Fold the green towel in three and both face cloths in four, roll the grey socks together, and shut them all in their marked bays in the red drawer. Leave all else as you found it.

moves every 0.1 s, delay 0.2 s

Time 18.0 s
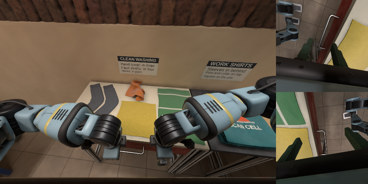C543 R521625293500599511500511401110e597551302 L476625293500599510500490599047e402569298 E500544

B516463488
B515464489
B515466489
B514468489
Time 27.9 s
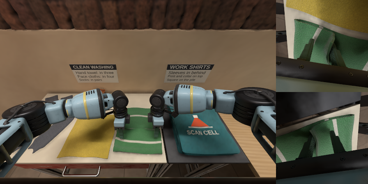C543 R523639317500596470499470404040e589560302 L476639316500595470500530595040e409573298 E500544

R499477526510500500503e499481503 L500476527510500501503
R498493542507500500500e488491506 L501492543507500500500
R497505553504500500500e477502507 L500505555504500500500
R497512557502500500500e470510508 L499513559502500500500
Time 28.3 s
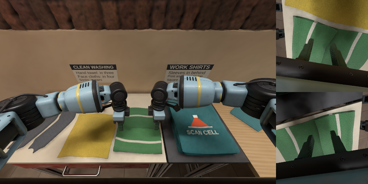C543 R522629325500599484500484401043e590554303 L476629325499599484500516599043e408567300 E500544

R498511557503500500504e466510507 L499511559503500500504
R498512549503500500500e466511505 L500511551503500500500
R498508543e466509503 L500508544503500500500
R499508536502500500500e465509502 L500508538503500500500
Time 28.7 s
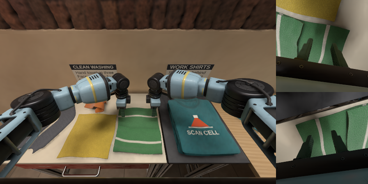C543 R521634351500599488499488401047e575557306 L476634351499599487500513599047e423566304 E500544

R499506522502500500500 L500505524
R499502509
hold
R500500499
